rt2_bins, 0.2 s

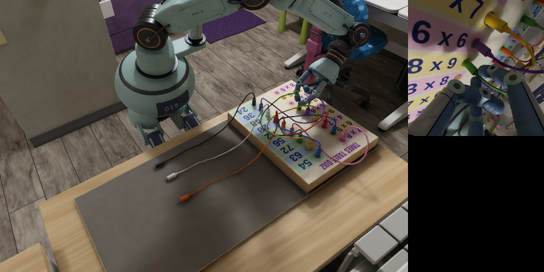R 419 289 83, 1 -74 -68, -3 -68 74, 19, tips 0 28 102, 11 6 147, -10 6 147. Base. Camera 948 -386 780, -61 34 -72, 54 84 -7

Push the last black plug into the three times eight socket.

0 128 130 132 128 128 128 221 128 128 128 128 128 128 128 128 128 128 128 128
